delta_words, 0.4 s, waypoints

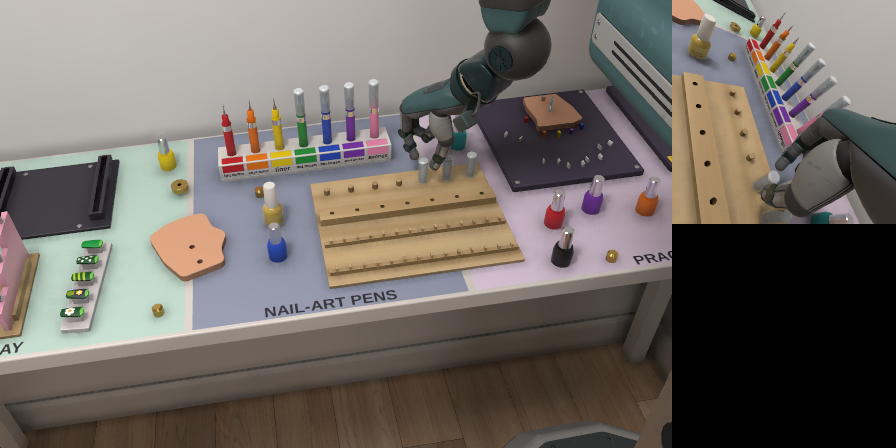R 100 621 801, 0 100 0, -73 0 68, 10, tips 15 29 124, 16 65 126, 6 43 74. Base. Camera 674, -3 68 73, 100 5 0

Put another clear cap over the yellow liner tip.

R down 18 tipaway 0 open 1t500500500i499499499m500500500
